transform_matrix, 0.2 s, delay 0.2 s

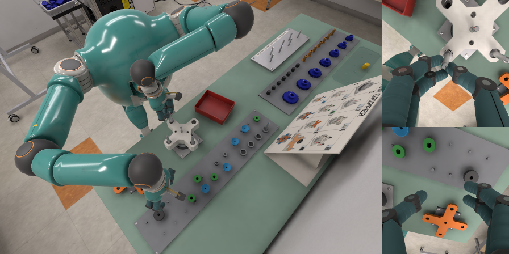R 578 -182 129, 0 1 -100, 50 -87 -1, 55, tips 0 -37 146, 12 35 147, -12 35 147. L 338 -23 148, -1 15 -99, 72 -68 -11, 0, tips 0 8 146, 12 -11 147, -12 -3 145. Base. Camera 745 -158 756, -43 25 -87, 57 82 -5
right matrix: 0.867 0.498 -0.002 0.578 0.498 -0.867 0.005 -0.182 0.001 -0.005 -1.000 0.129; gripper: 0.055; thumb: 0.000 -0.037 0.146; index: 0.012 0.035 0.147; middle: -0.012 0.035 0.147
left matrix: 0.692 0.722 -0.014 0.338 0.715 -0.683 0.148 -0.023 0.097 -0.113 -0.989 0.148; gripper: 0.000; thumb: 0.000 0.008 0.146; index: 0.012 -0.011 0.147; middle: -0.012 -0.003 0.145
base: 0.000 0.000 0.000

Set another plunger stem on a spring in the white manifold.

right index: 0.012 0.036 0.147; middle: -0.012 0.035 0.146
left matrix: 0.695 0.718 -0.013 0.338 0.712 -0.686 0.149 -0.023 0.098 -0.113 -0.989 0.145; thumb: 0.000 0.003 0.143; index: 0.012 -0.003 0.144
